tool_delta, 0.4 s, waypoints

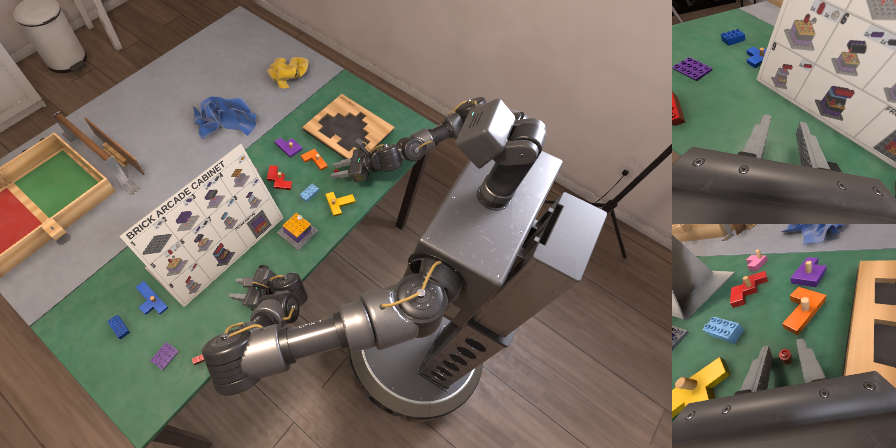R 38 1274 937, -81 56 15, 19 0 98, 35. L -249 1214 467, -78 57 24, 29 0 96, 37. Base. Camera 1297, 2 87 49, 100 -3 0

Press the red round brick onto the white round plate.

R500500500500500500465 L500500500
